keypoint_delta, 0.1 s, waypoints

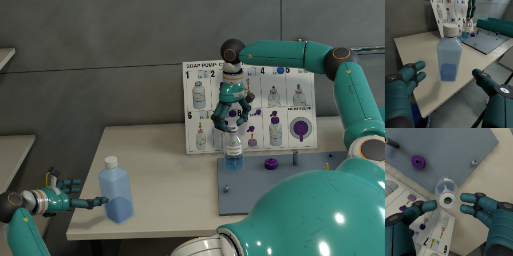R 57 818 1486, -6 100 -8, -74 -10 -67, 38, tips 0 -29 129, 12 27 131, -12 27 131. L -332 837 1223, 60 37 71, 76 1 -65, 90, tips 0 54 145, 12 -53 147, -12 -53 146. Base. Camera 1768, -4 48 88, 100 7 0

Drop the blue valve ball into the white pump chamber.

R511480500492498492510500508t500507500i500495500m500495500 L501500501503501497496500502t500501500i500500500m500499500 B500500500
